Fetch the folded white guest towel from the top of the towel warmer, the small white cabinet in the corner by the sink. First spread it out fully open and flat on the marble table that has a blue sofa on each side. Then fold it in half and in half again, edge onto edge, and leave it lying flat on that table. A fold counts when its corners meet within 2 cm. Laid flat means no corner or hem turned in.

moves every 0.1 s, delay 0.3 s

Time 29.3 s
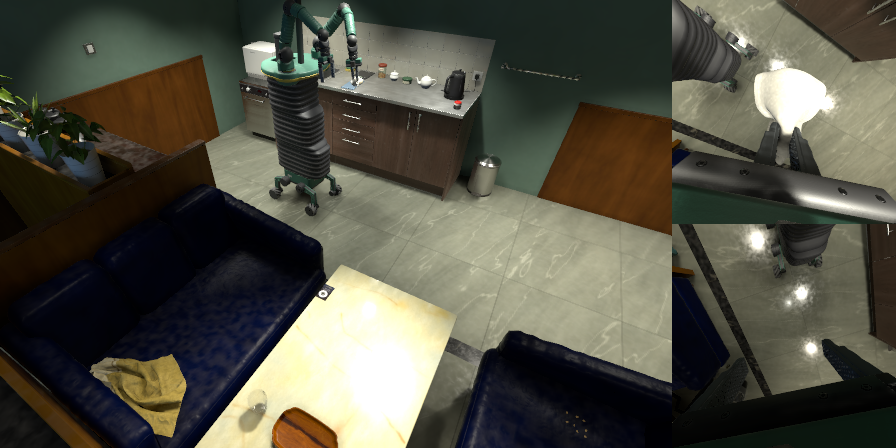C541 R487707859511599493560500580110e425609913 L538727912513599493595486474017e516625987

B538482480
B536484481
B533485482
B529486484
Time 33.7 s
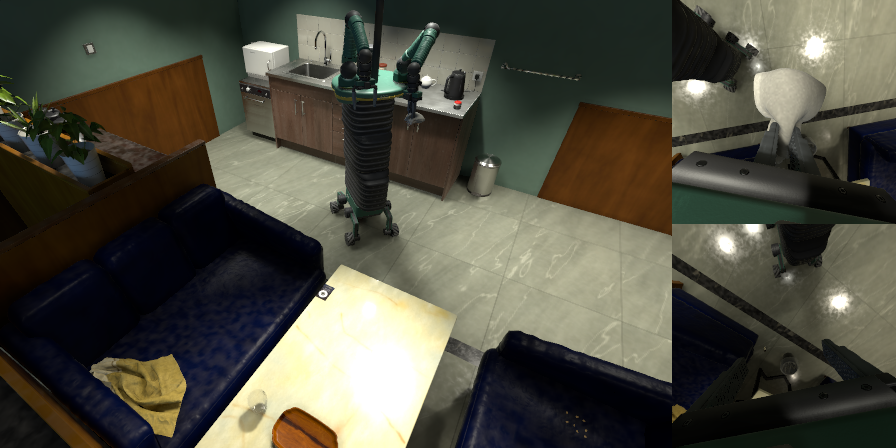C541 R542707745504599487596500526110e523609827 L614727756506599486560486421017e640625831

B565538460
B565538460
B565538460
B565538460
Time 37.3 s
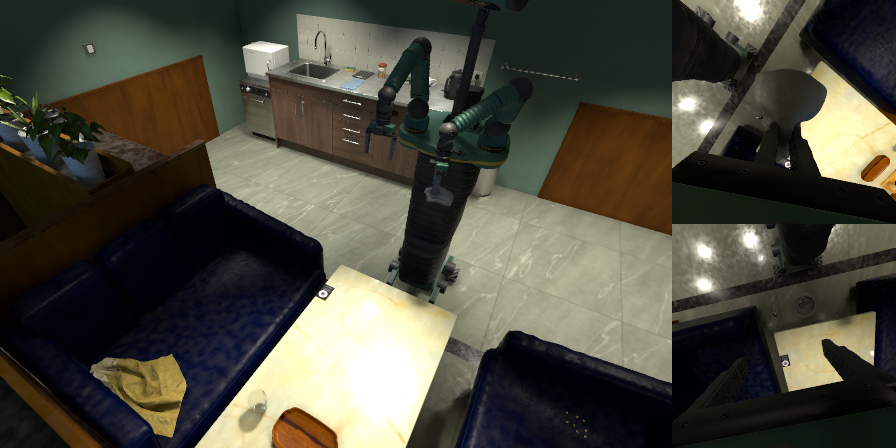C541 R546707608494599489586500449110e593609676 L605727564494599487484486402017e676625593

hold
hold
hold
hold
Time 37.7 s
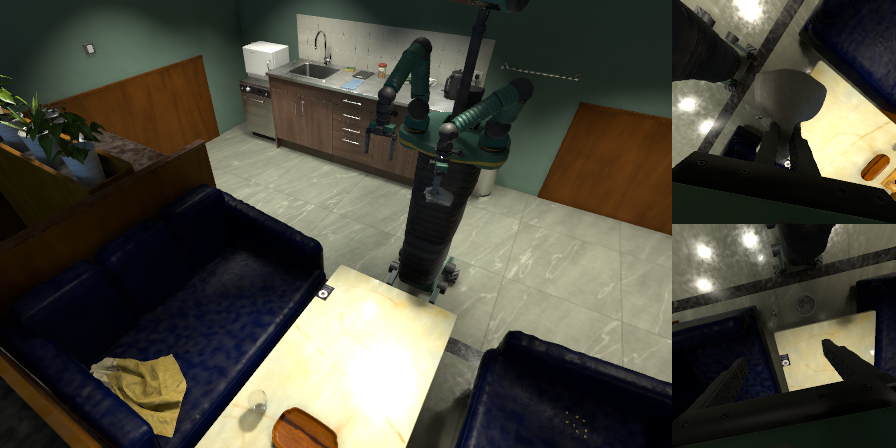C541 R546707608494599489586500449110e593609675 L604727563494599486484486402017e676625593

hold
R501499501 L501499501
R501501501 L501501501
R501504501e499507499 L501504501e500507499
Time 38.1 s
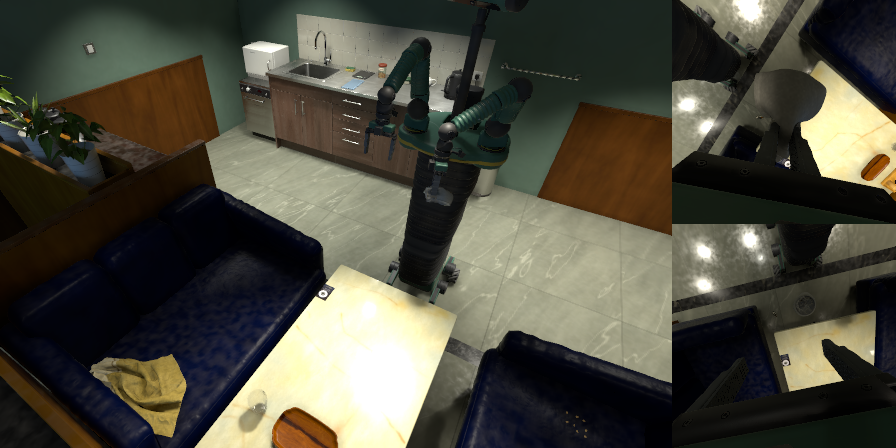C541 R546707608494599489586500449110e593609675 L604727564494599486484486402017e676625593

R501508501e500512499 L501508501e500512500
R501511501e500515499 L501511501e500515500
R501514501e499516499 L501514501e500517499
R501518501e499519499 L501518501e500520498
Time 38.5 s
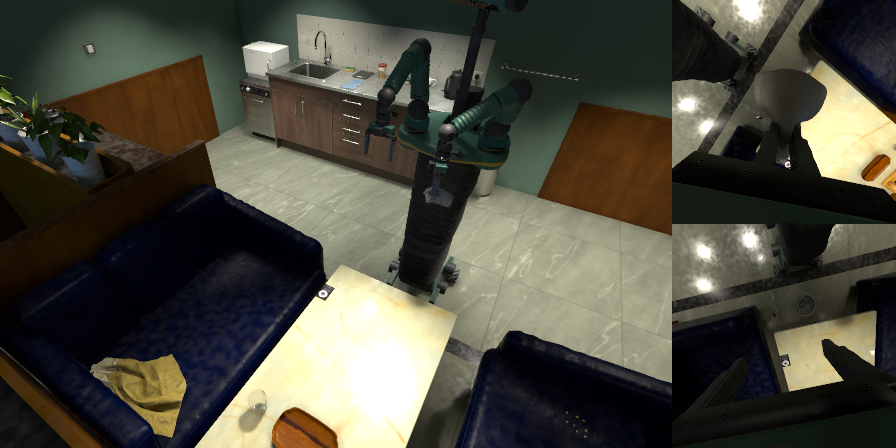C541 R546710609494599489586500449110e593611675 L604730564494599486484486402017e676627593

R501521501e499521498 L501521501e499522498
R501523501e498522498 L501523501e499523498
R501524501e498522498 L501524501e498524498
R501523501e498522498 L501523501e499524498
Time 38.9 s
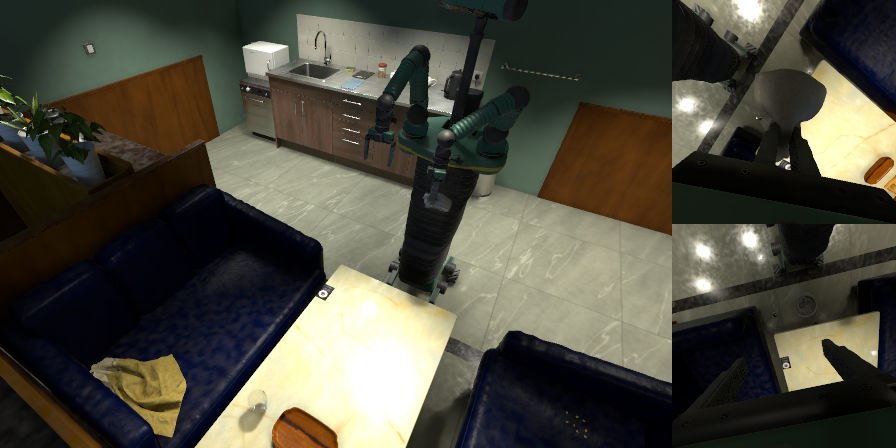C541 R546718608494599489586500449110e593619675 L604738564494599486484486402017e675635593

R501520501e499522499 L501520501e500523499
R501520501e499522499 L501520501e500523499
R501520501e500522499 L501520501e499523499
R501520501e499522499 L501520501e499523499
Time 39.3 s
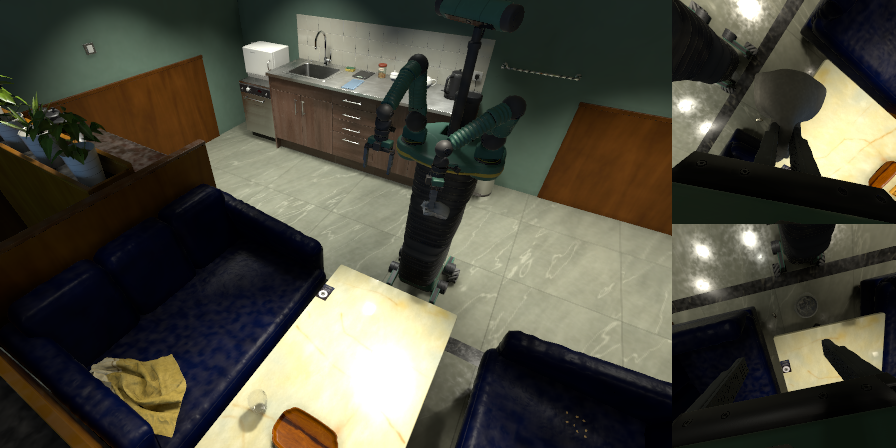C541 R546728608494599489586500449110e592628675 L604748563494599486484486402017e675644592

R501520501e499522499 L500520501e500523499
R501520501e499522499 L500520501e500523498
R501519501e500522499 L501519501e500522499
R501520501e499522499 L501520501e500522499
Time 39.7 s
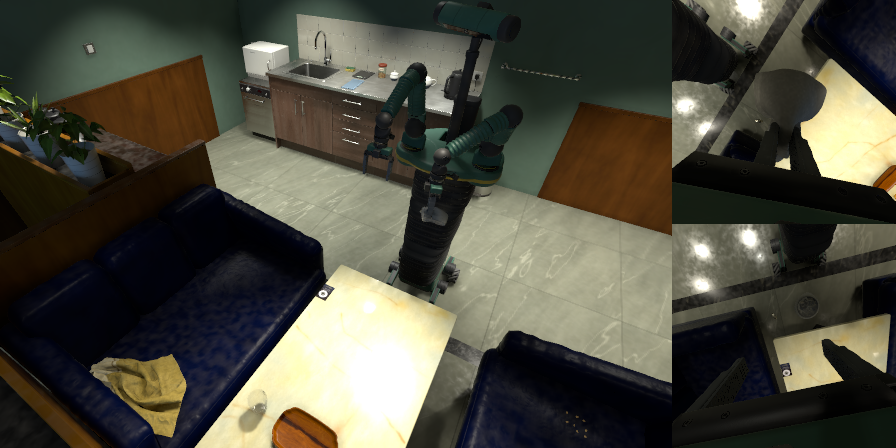C541 R546736608494599489586500449110e592635675 L604756563494599486484486402017e675651592

R501520501e499522499 L501520501e500522499
R501519501e499522499 L501519501e500522499
R501520501e499522499 L501520501e500523499
R501520501e500522499 L501520501e500523499
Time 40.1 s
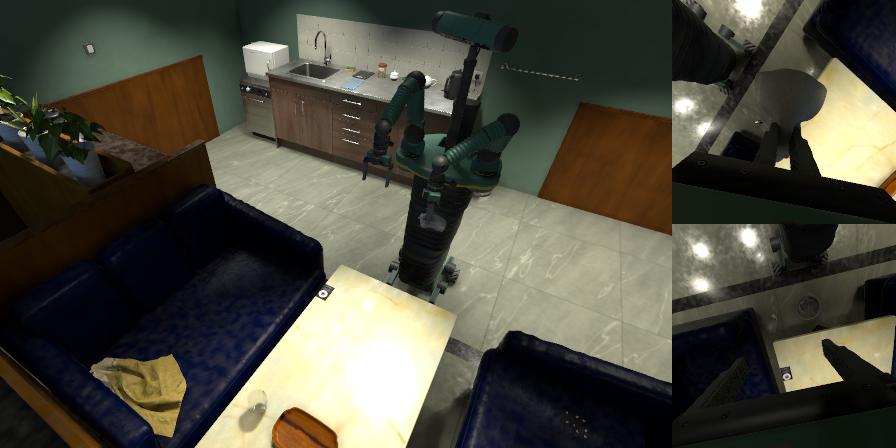C541 R546746608494599489586500449110e592646675 L604766564494599486484486402017e675663592

R501520501e500522499 L501520501e500523499
R501520501e499522499 L501520501e500523499
R501520501e499522499 L501520501e500523499
R501521501e499522498 L501521501e499523498
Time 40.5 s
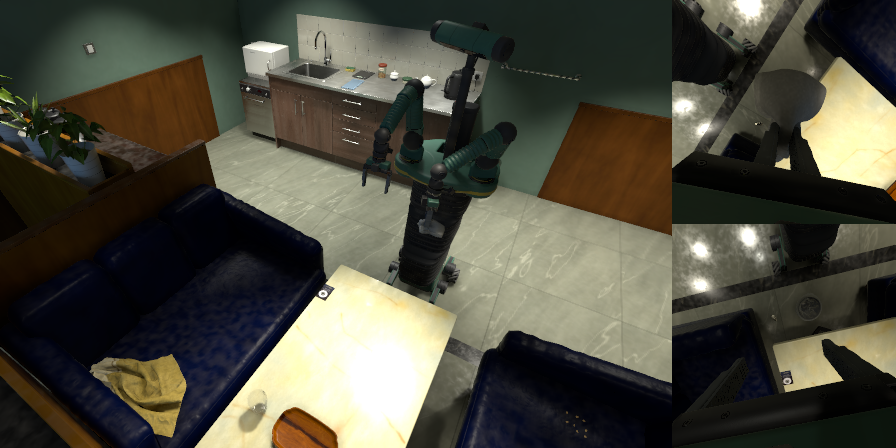C541 R546755608494599489586500449110e592656675 L604775564494599486484486402017e675672592

R501520501e499522498 L501520501e499523498
R501520501e499522499 L501520501e499522499
R501518501e499522499 L501519501e500522499
R501520501e499522499 L500520501e499522499
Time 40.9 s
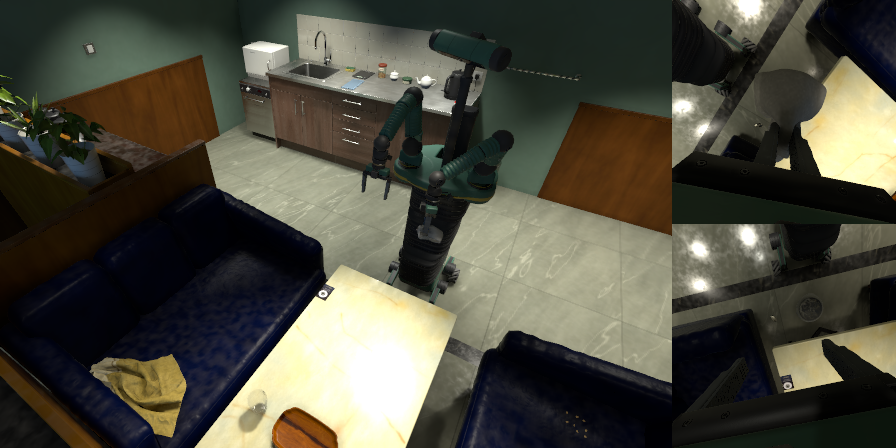C541 R546764609494599489586500449110e592663675 L604784564494599486484486402017e675679592

R501519500e499522499 L500519501e500522499
R501520500e499522498 L501520500e500523499
R501520501e499522499 L501520500e500523498
R501521501e499522499 L501521501e500523498
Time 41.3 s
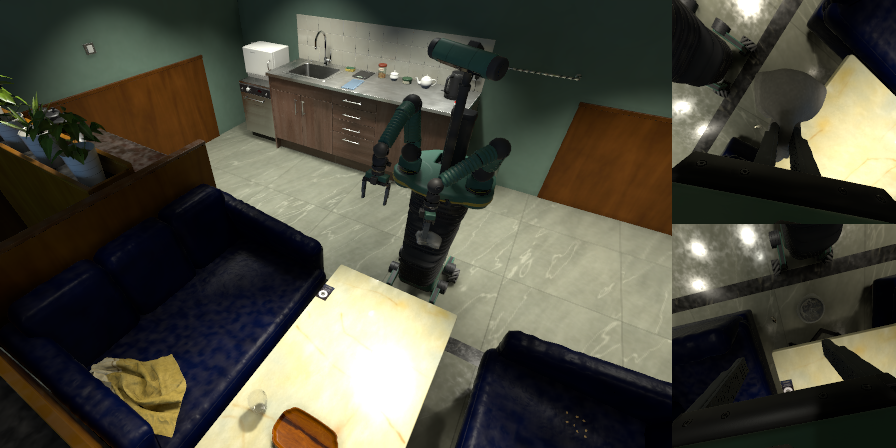C541 R546774609494599489586500449110e592674675 L604794564494599486484486402017e675690592

R500520501e499522499 L501520501e500522499
R500520501e499522499 L501519501e500522499
R501520501e499522499 L500520501e499522499
R501519501e500522499 L500519501e499522499
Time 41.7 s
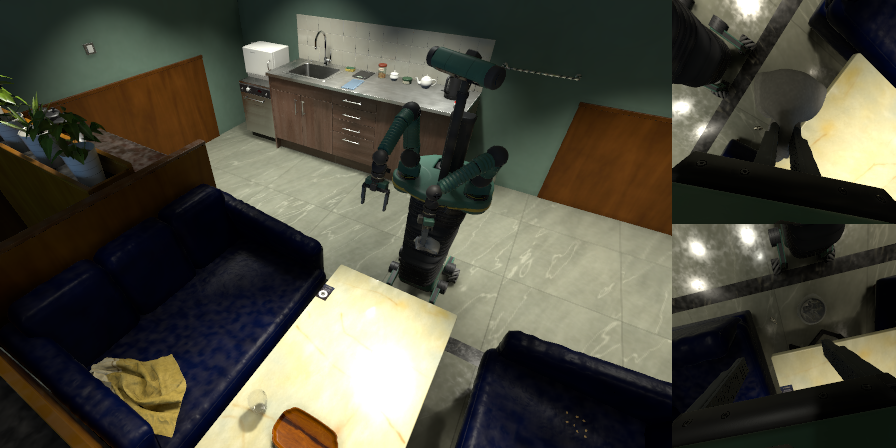C541 R546783608494599489586500449110e592683675 L604803564494599486484486402017e675699592

R501520501e500522499 L501520501e500522499
R501519501e499522499 L501519501e500522499
R501519501e499522499 L501519501e500522499
R501520500e499522499 L501520501e500523499
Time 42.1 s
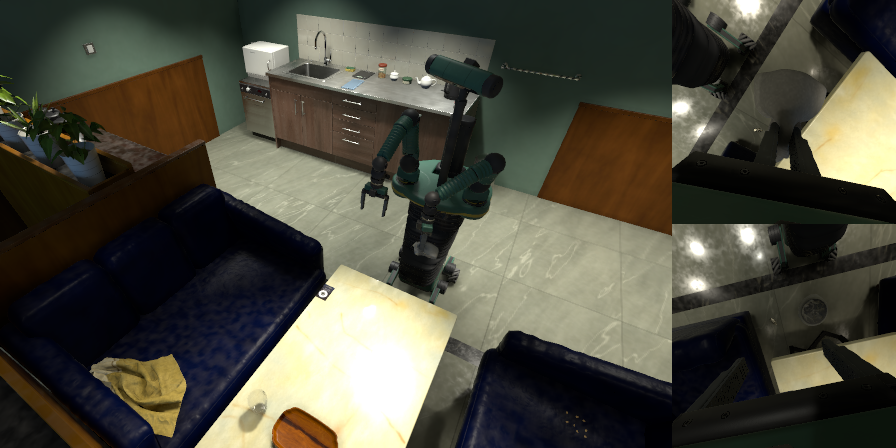C541 R546791609494599489586500449110e592690675 L604811564494599486484486402017e675706592

R501520500e499522499 L501520500e500523499
R500518501e500522499 L500518500e500522499
R500515501e501521500 L500515501e501521500
R501511501e500517500 L501511501e501517500
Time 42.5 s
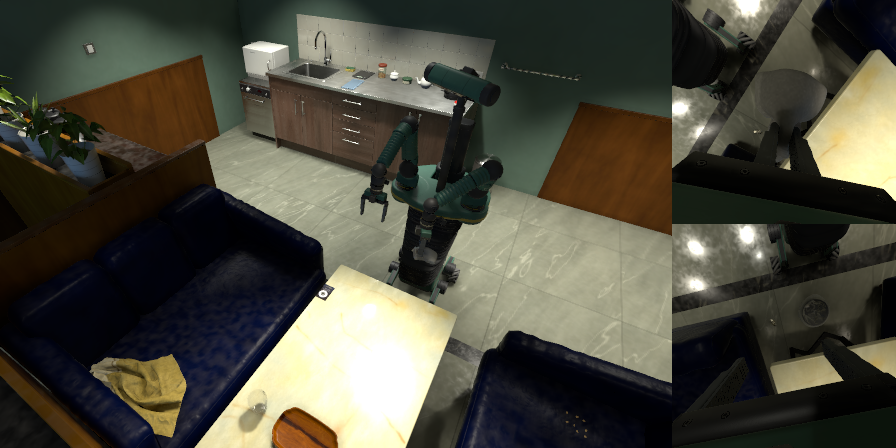C541 R546801608494599489586500449110e592701675 L604821564494599486484486402017e675717592

R501507501e499512500 L501508501e500512500
R501504500e499506499 L501504500e500507499
R501502500
hold
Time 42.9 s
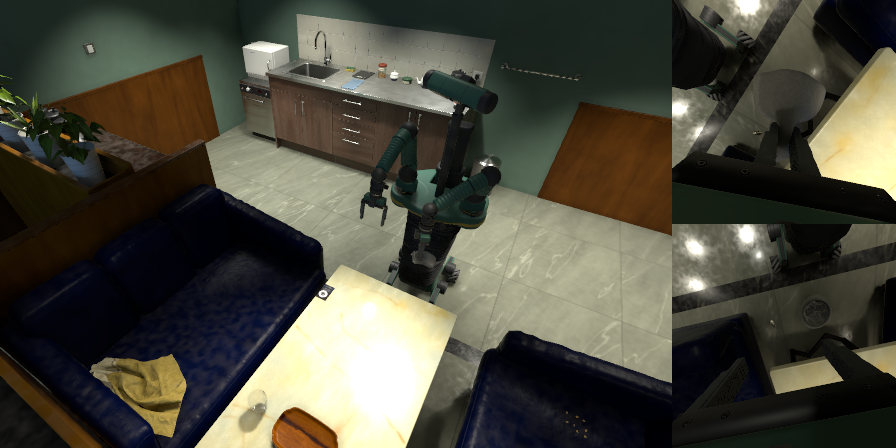C541 R546806609494599489586500449110e593707675 L604826564494599486484486402017e676723593

L501500501
hold
hold
hold
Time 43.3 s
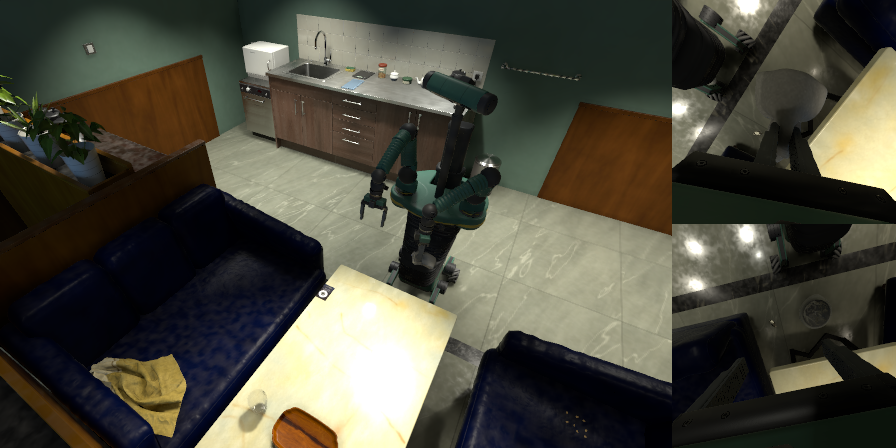C541 R546807608494599489586500449110e593709675 L604827564494599486484486402017e676725593

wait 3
B502500500
B512501499
B526501498
B540502497
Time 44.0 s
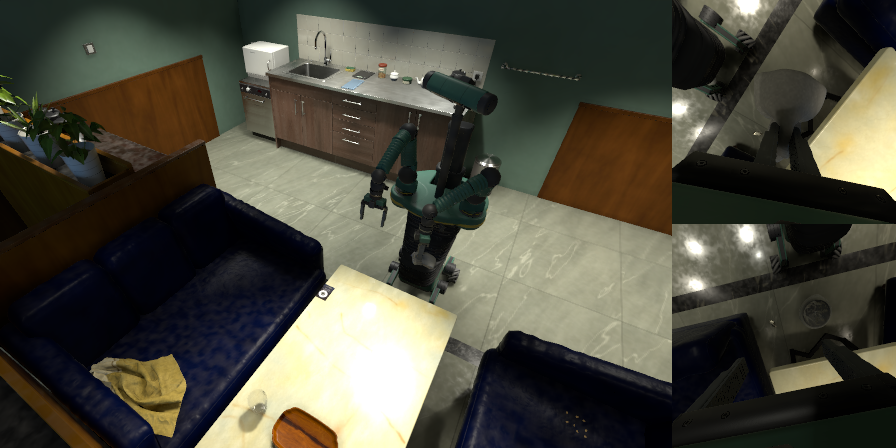C541 R546807608494599489586500449110e593709675 L604827564494599486484486402017e676725593

B550502496
B554502496
B551502497
B543502497
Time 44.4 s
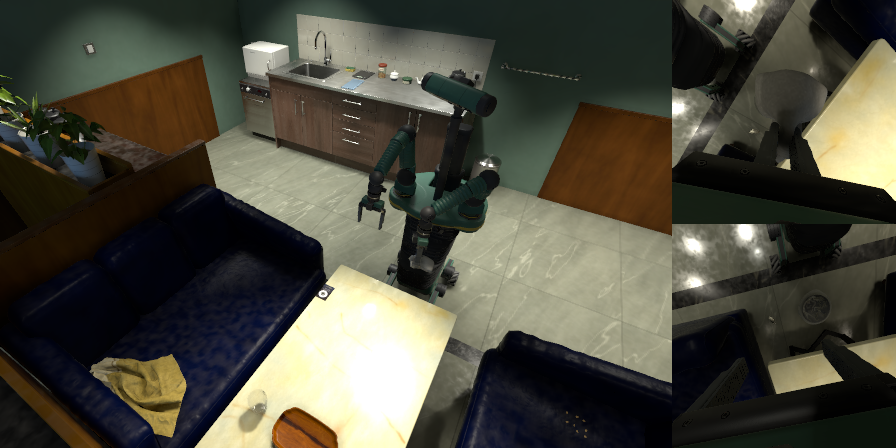C541 R541807601493599488586500448110e588709666 L599827555494599486484485402017e670725583

B530502497
B514501499
R502497504
hold
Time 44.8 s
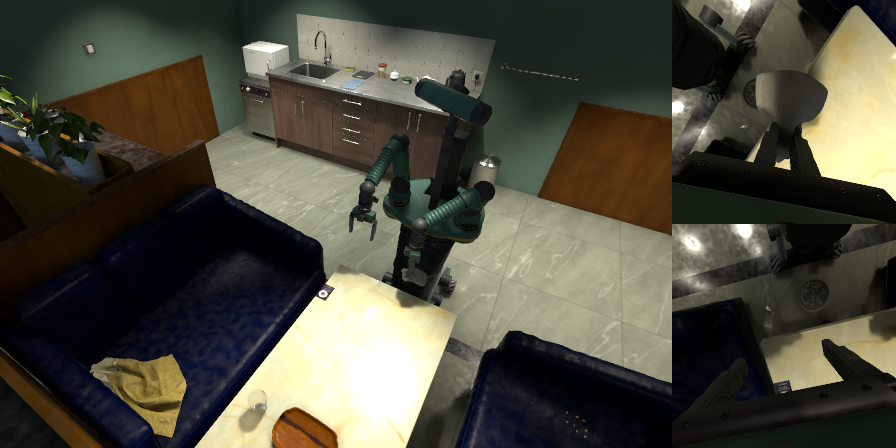C541 R529807581494599489585500447110e577709648 L587828535494599487483486402017e659725564

hold
hold
hold
hold
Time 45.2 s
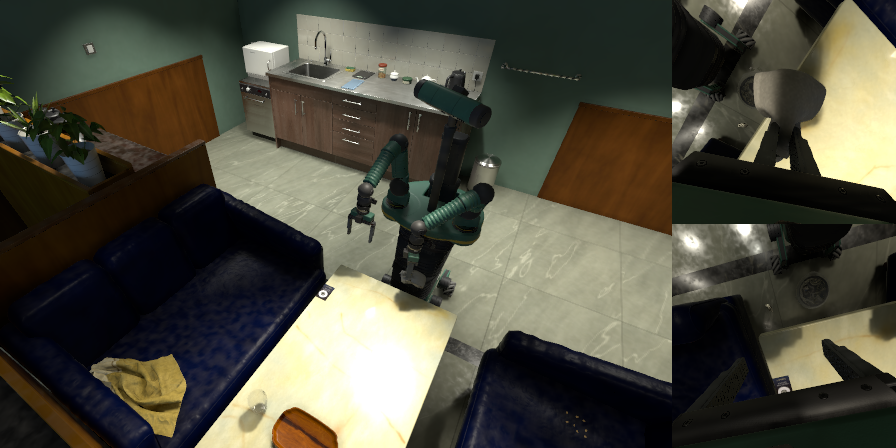C541 R528807579493599489585500447110e576709645 L586827533494599486483485403017e657724561

hold
R492506498496490501460 L483504501501505499500
R482514493493481501460 L466510501502510498500
R477519492491477501460 L457514501502512498500
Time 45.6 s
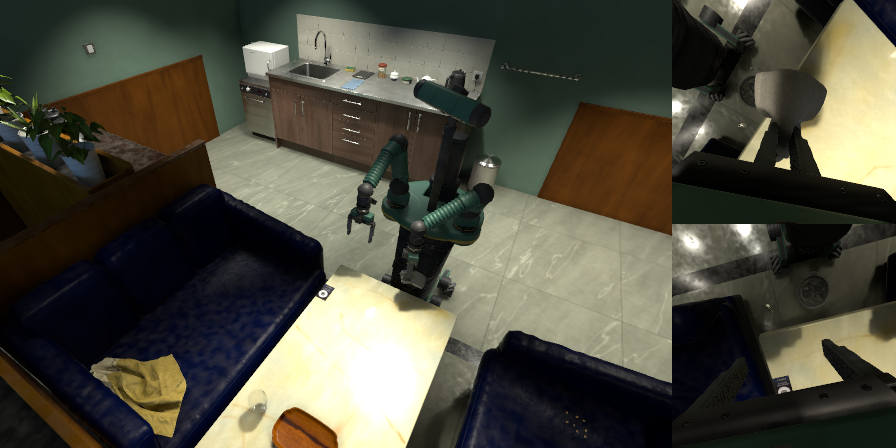C541 R528807579493599489585500447110e576709645 L585827533494599487483486403017e657725561

R477519492491476501460 L456513501501512499500
R479517494491476502460 L457512502501512499500
R480516494490476502467 L458511502502512499500
R479516493490476502500 L458512501502511499500
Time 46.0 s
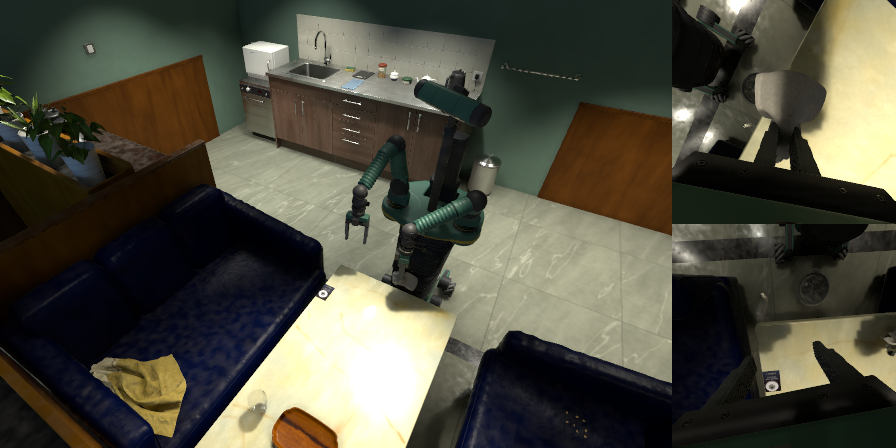C541 R522812576496598480594497467077e571710643 L574831533495599490472489405017e648733556

R480517492490476502500 L459513500502511499500
R484517490490476501500 L463514500502510499500
R490516488491477500500 L470516499502508499500
R497515485492479499500 L480519497502506499500
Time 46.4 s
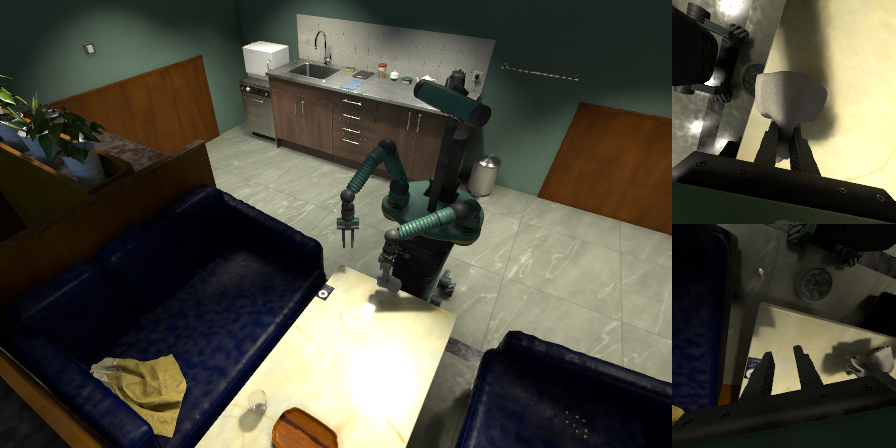C541 R513820574504594467600497502030e560714641 L556837533497600494458493410017e632747554

R502512484492482499500 L489522495503504499500
R504508488494487499500 L496521496502502499500
R504503493497492500500 L500519498501501499500
R503500497 L501516500
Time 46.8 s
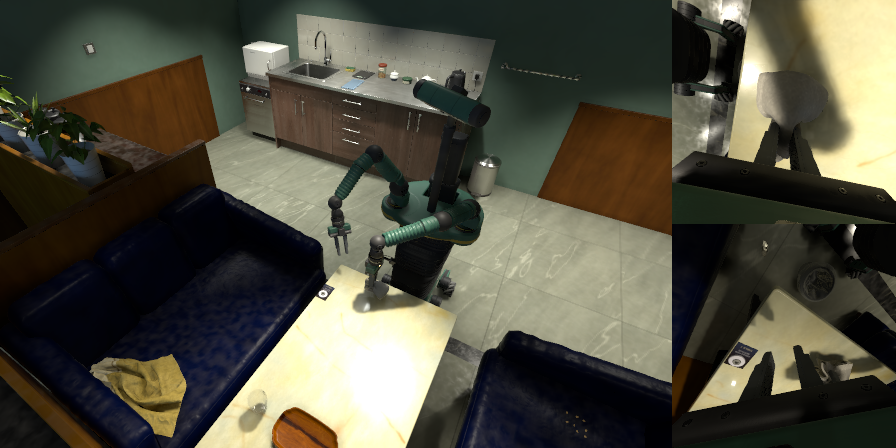C541 R508829567519589458592499538030e542724640 L542846533499600498448498415017e616766558

R502499499499499500500 L502514501
L502508501
hold
hold
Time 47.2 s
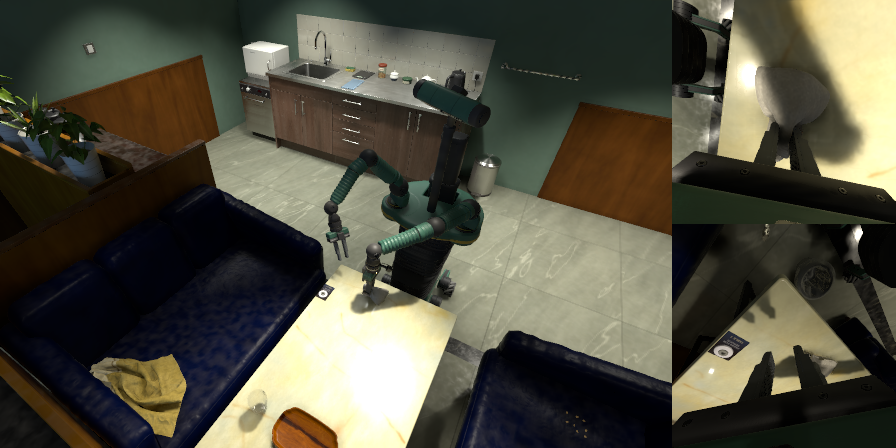C541 R508831565524587456588500547030e540727639 L541853532500600499447500415017e614771559

hold
R501498500
R502497500
hold
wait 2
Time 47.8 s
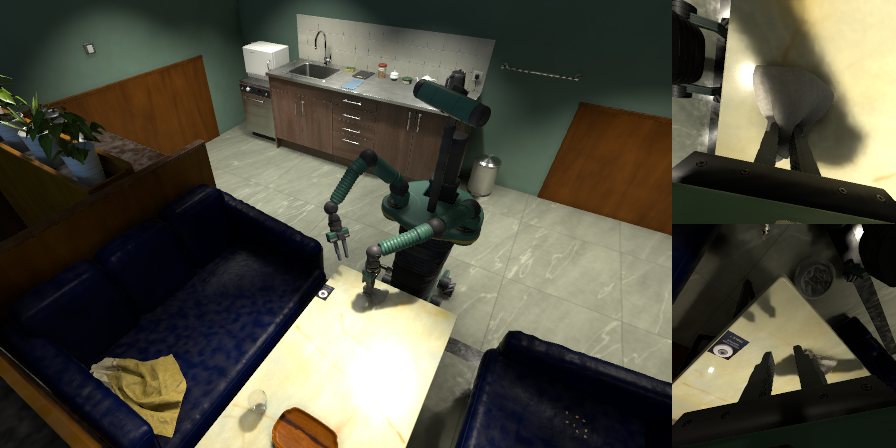C541 R508831565524586456588500548030e539727639 L541855532500600499447500415017e613772559

L502501500501500500540
L502501500501500500540
L501500500500500500540
L501499501500500500540
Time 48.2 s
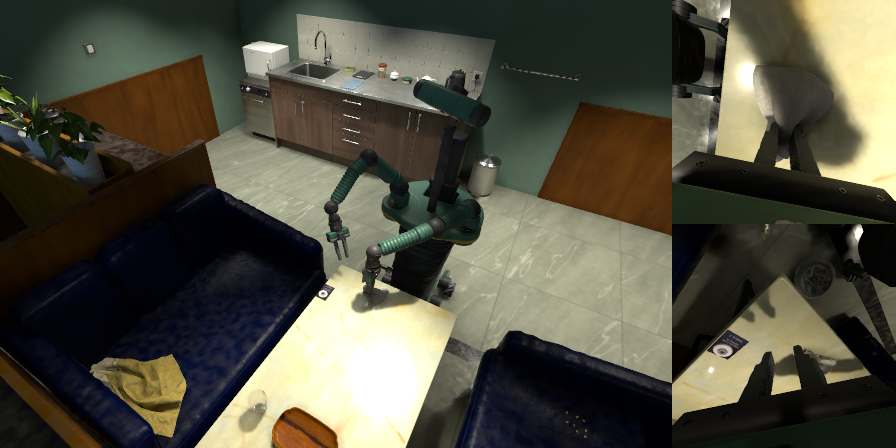C541 R509830565524586456588500547030e540727639 L541855532500600500447500415030e613772559

L502499501500500501540
L502499501500500501527
hold
hold
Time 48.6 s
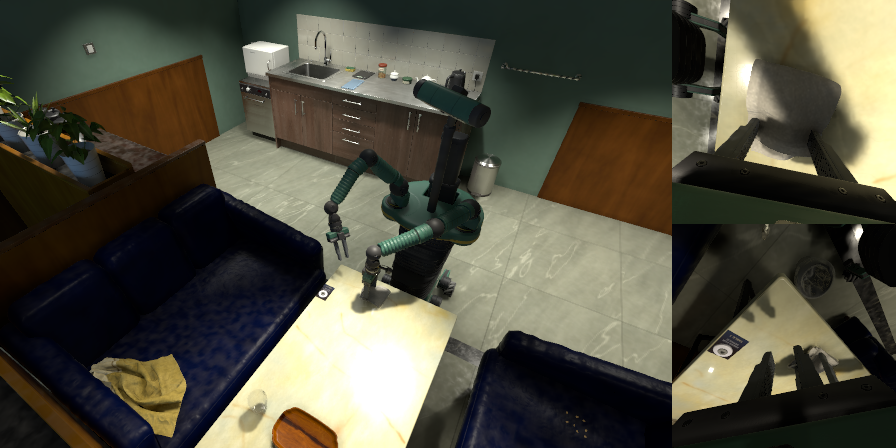C541 R509830565524586456588500548030e540727639 L541856532500600500447500415080e613773559

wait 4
L502498501
hold
L502498500
hold
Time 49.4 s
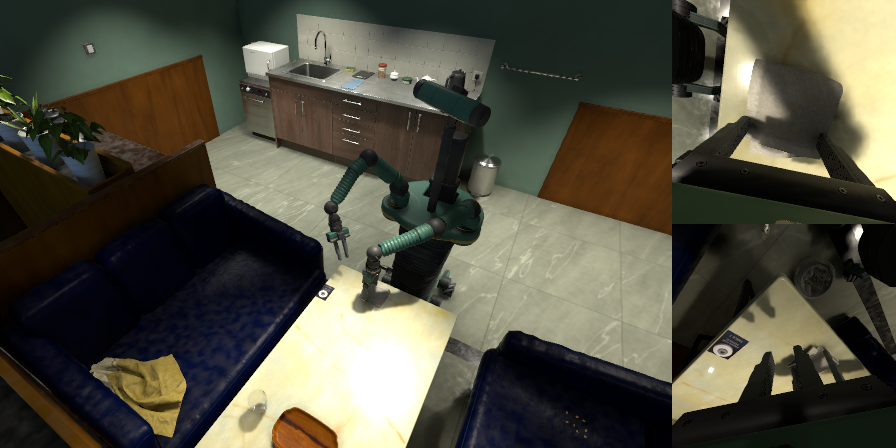C541 R509830565524586456588500548030e540727639 L541856532500600500447500415100e614772558

hold
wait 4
R502498500 L503486501500499500510
R503499498500499500500 L505474500
R508501493499496499500 L510469498501496502500e516480491
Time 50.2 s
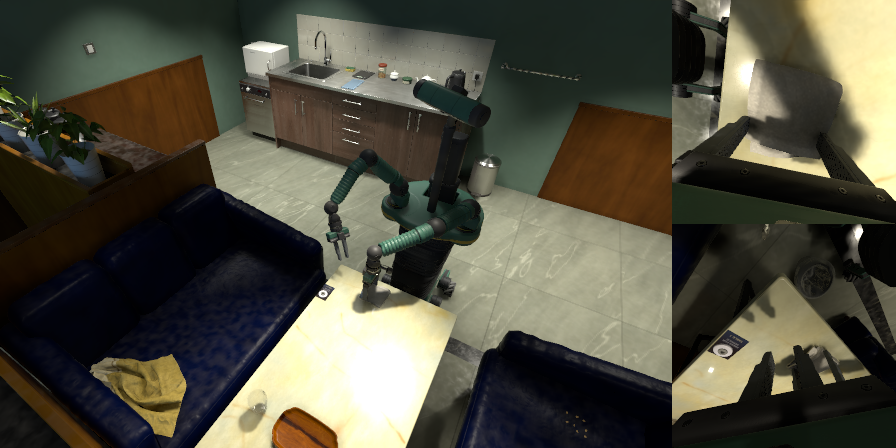C541 R509830565524586456588500547030e540727639 L541855532500600500447500415100e614771558

R513504488498492498500 L517471495502491504500e527475483
R518507481497487497500 L526473491502486507500e540467478
R523510475495484497500 L534475489503483509500
R527511472495482496500 L539475488504481510500
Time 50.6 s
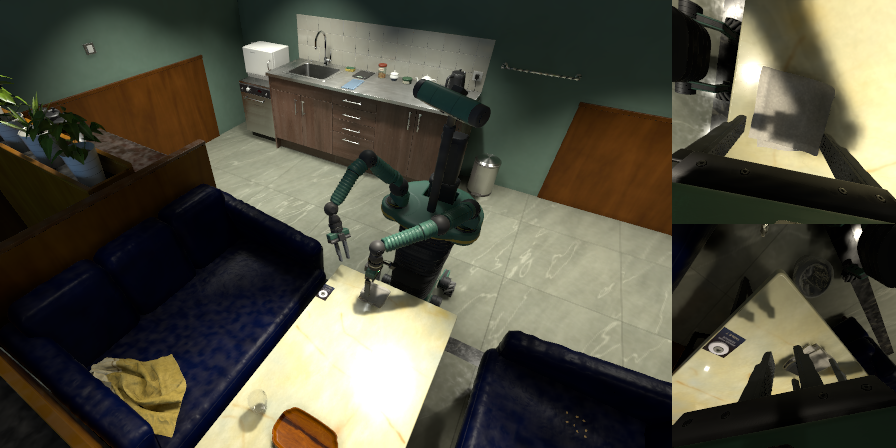C541 R511832562528585456585499553030e538729638 L545845531497600501453499412110e621762554

R527511472495481496500 L540475487504480510500
R527511472494481495500 L539475487504479510500
R525510474495483495500 L536477488503481509500
R516506483497490497500 L524485492502488505500
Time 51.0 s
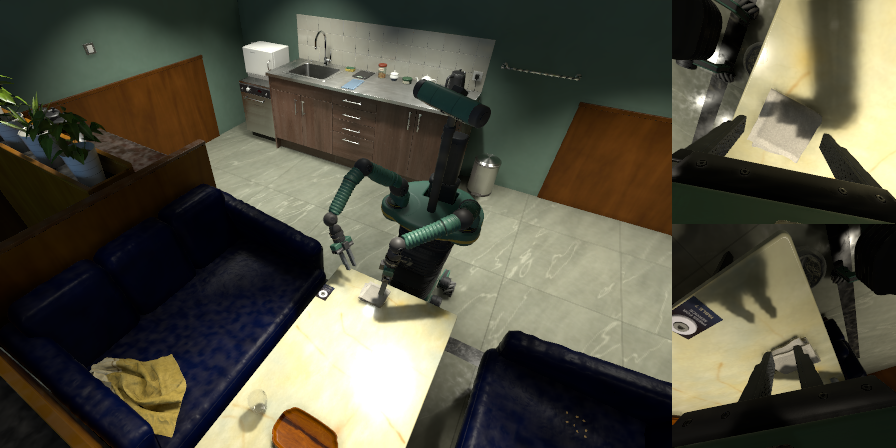C541 R520836552542581459571499570030e533736633 L557836526484599502475498403110e638750548

R506501494498496500500
hold
L500499501501500500500
R501499501500501500500
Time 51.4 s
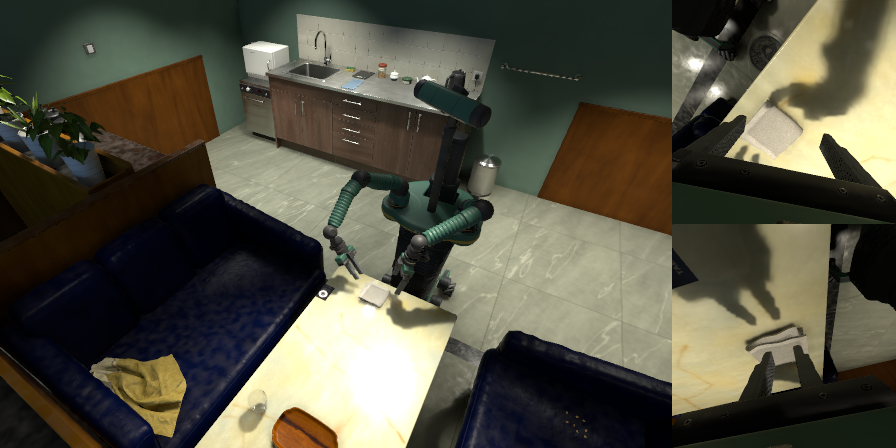C541 R528840543554577465556499583030e529748624 L569829522474597500497499400110e656737549

hold
hold
L501498501
hold
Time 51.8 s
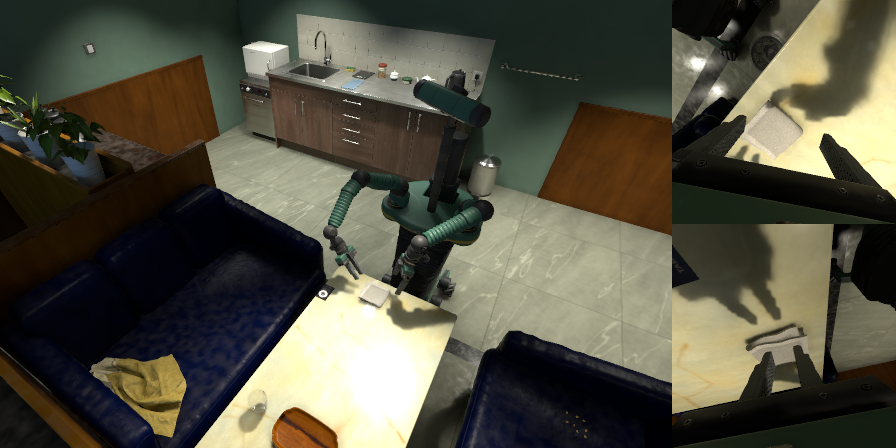C541 R528840543553577464556500583030e529748624 L569829522474597501497500400110e656738548

R500497501
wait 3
R505501496499499498500 L519499491499497502500
R509502492498499497500 L537500482499494504500
R512503490497499496500 L546500477500493505500e542494499
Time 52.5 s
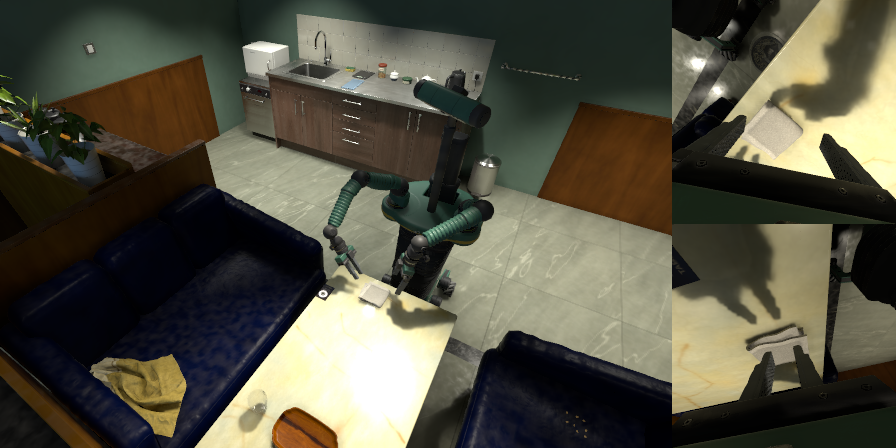C541 R528840543553577464556500583030e529748624 L569829522474597501497500400110e656738548

R512502491497498496500 L546500478500493505500e541498499
R511503491497498496500 L546501477500493505500e539498502
R510503490497499496500 L545501478499493505500e537499504
R510503490497499496500 L545501478500493505500
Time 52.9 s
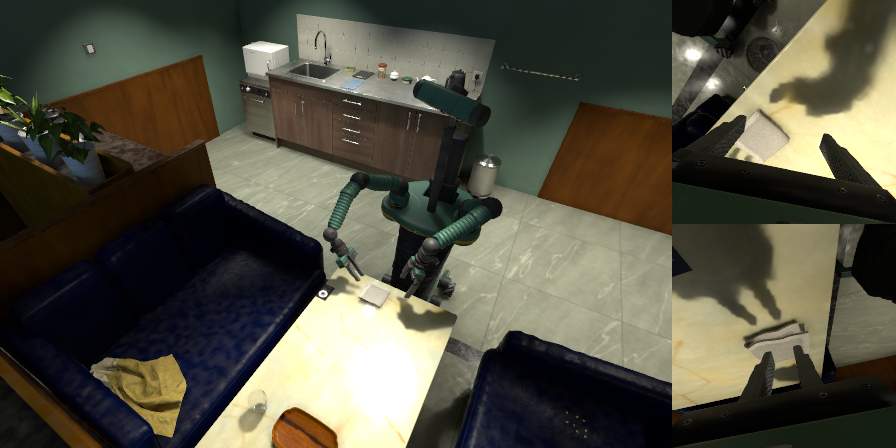C541 R531841540557573463554500584030e528752623 L583829514469595498505499400110e672735549

R510504491497499496500 L544500479500493505500
R509506492498499497500 L540500481500493504500
R507509493498499497500 L532500484499494503500
R505514496 L522500490500496502500
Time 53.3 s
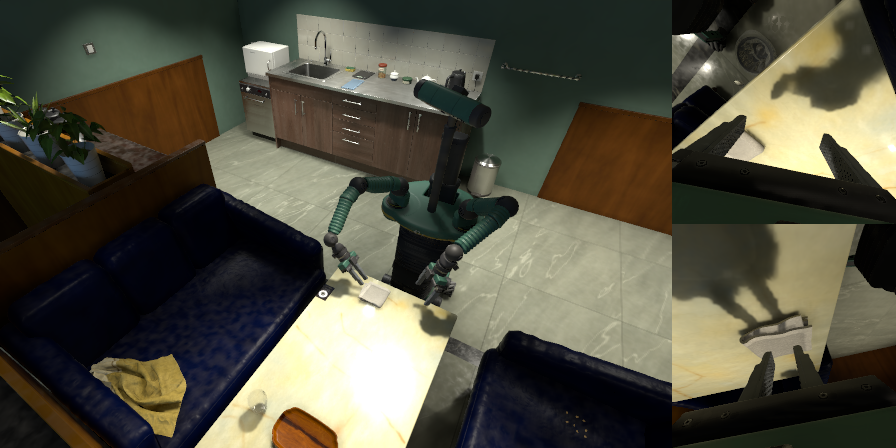C541 R535843536563568461552500585030e526758620 L602830505462592494515500401110e688734551

R502518498499500499500 L512500495500498501500
R501519500 L505499498
R500516501
R500509501
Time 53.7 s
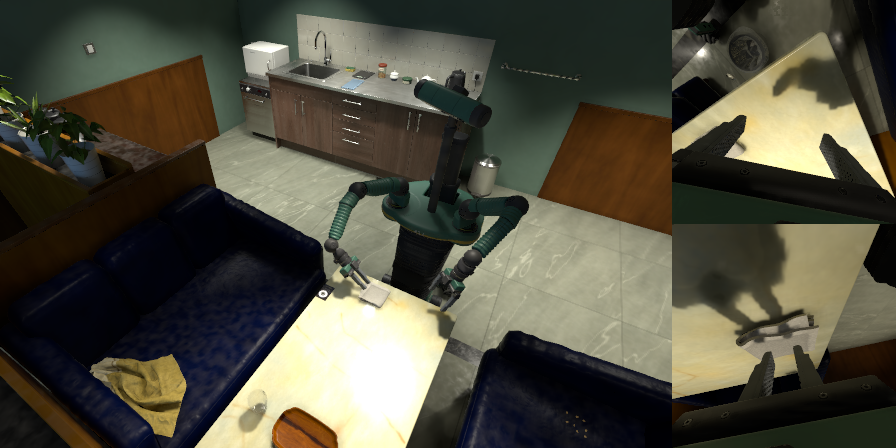C541 R538849533566565461551500586030e525765618 L614831499459591491523500403110e695735553

hold
hold
hold
hold
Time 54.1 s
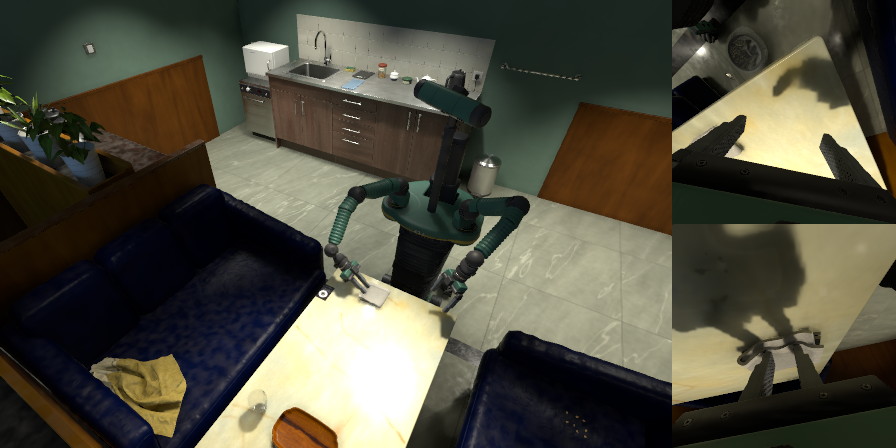C541 R538854533566564461551500586030e525768617 L615831498459591490523500403110e696735553

hold
hold
L499498501
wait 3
R501500501500500500490
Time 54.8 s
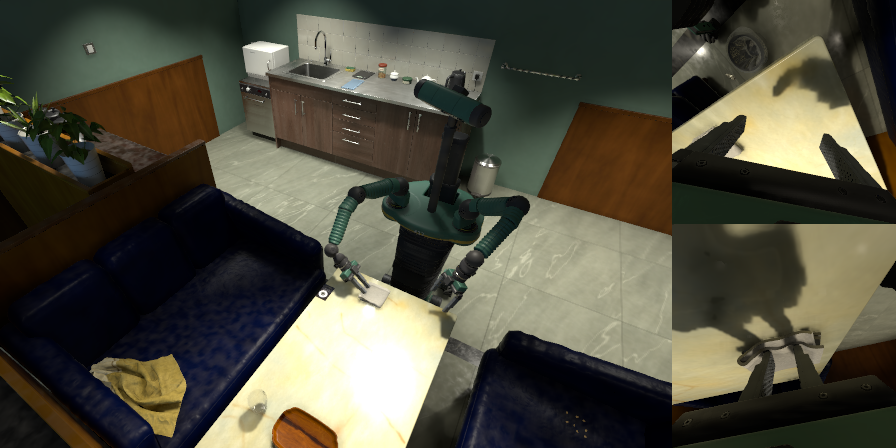C541 R538854533566564461551500586030e525768617 L615831498459591490523500403110e695735553

R501500501500500500490
R500500501500500500490
R500500501500500500490
R500500501500500500494
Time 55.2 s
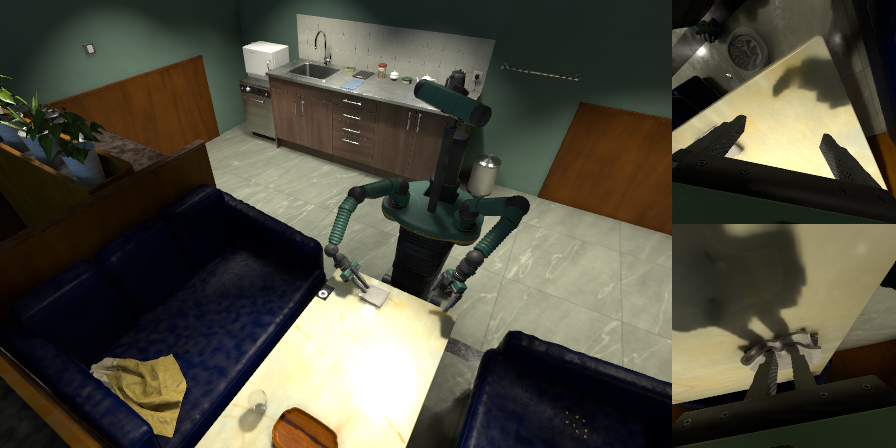C541 R538854533566564460551500586020e525768617 L614830498459591490523500403110e695735553

R500500501500500500494
R501500501
hold
hold
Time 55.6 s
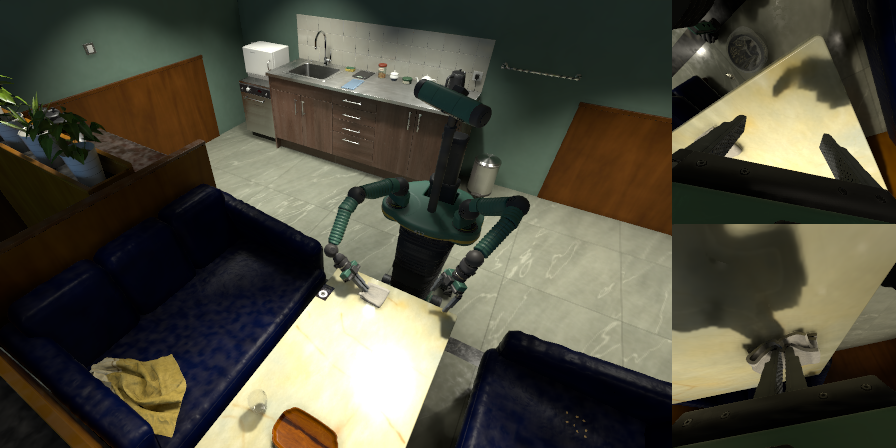C541 R538854533566564460551500586007e525768617 L614830498459591490523500403110e695735553

hold
R501493500
R502486500
R504482500
R504482500
R502488500
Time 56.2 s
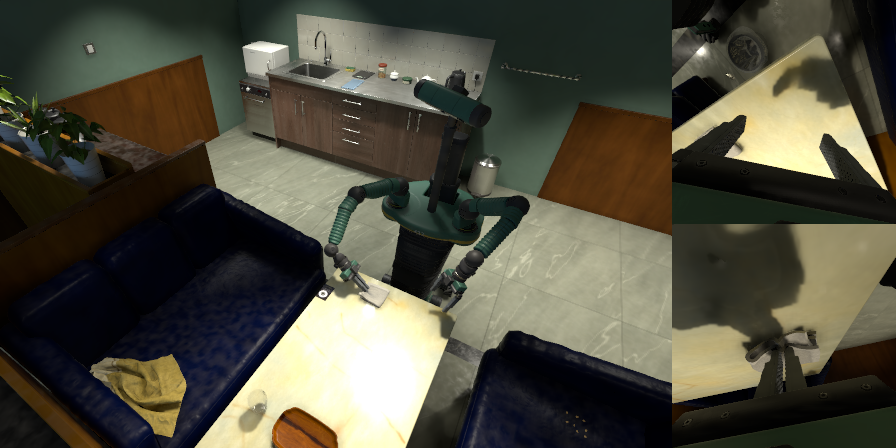C541 R538853532566564460551500586007e525768618 L614831498459591490523500403110e695735553

hold
hold
hold
R505490498501500502500
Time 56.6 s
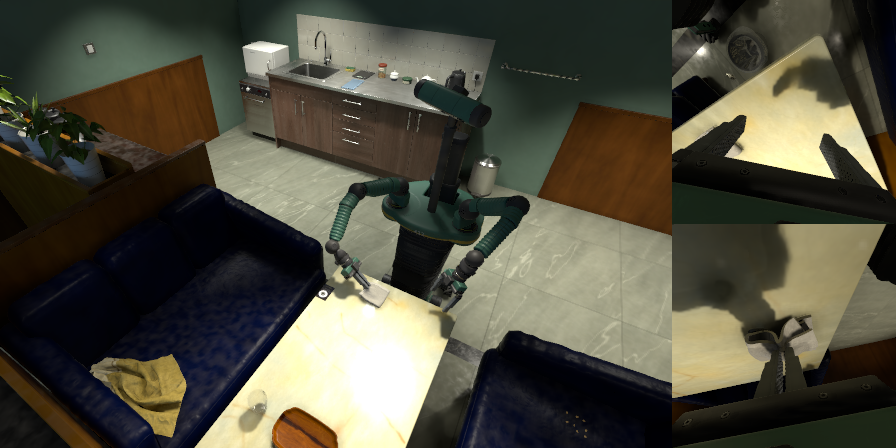C541 R539848532566564460551500586007e526763618 L614830498459591490523500403110e695735553

R509482496502500505500
R512479495503500506500
R511481496503500505500
R507487497
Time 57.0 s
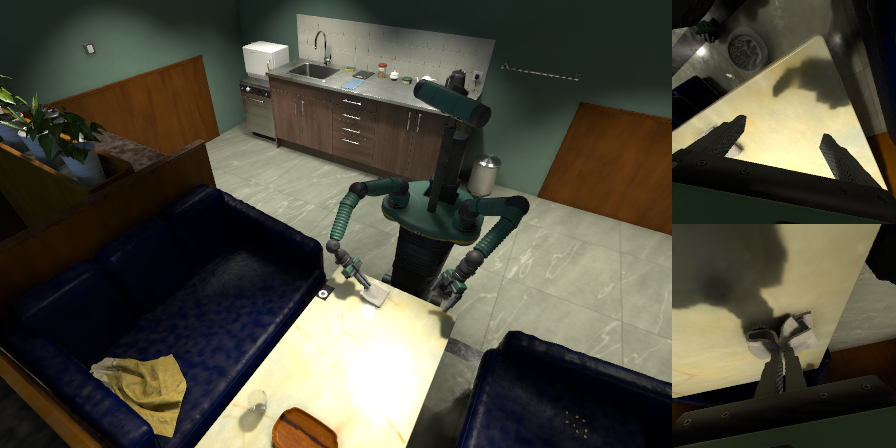C541 R540845531565566461551500586007e526762618 L614830498459591490523500403110e695735553

hold
hold
R500499501500500500500
hold
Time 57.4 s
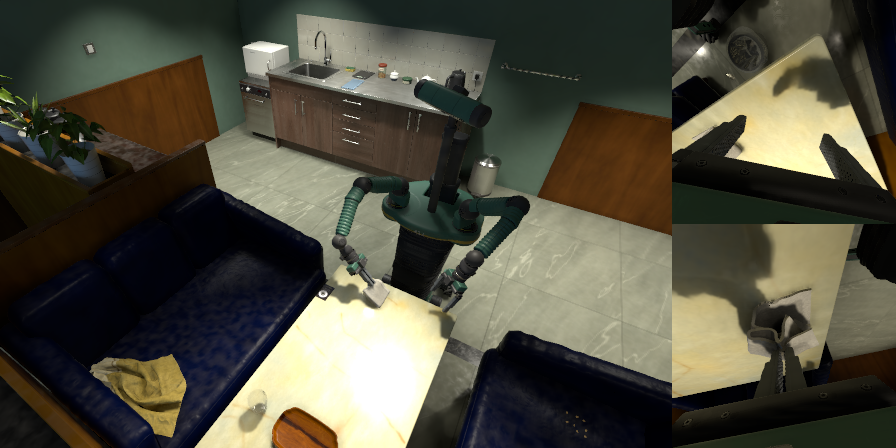C541 R543839529561571463551500586007e531753617 L615830498459591490523500403110e695735553

R500498501
hold
hold
hold
R495506504499500498500
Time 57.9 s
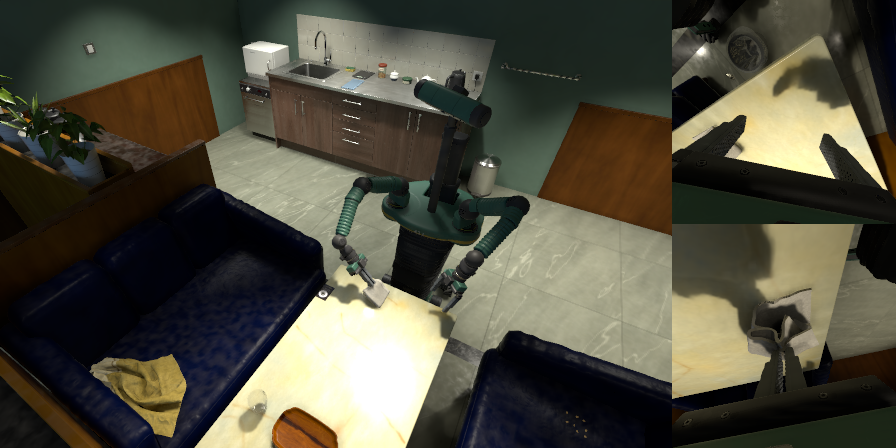C541 R543839529561571464551500586007e531753617 L614830498459591490523500403110e695735553

R491513506497500496500
R489516507497500495500
R490515507497500496500
R492514506498500497500
R495513504
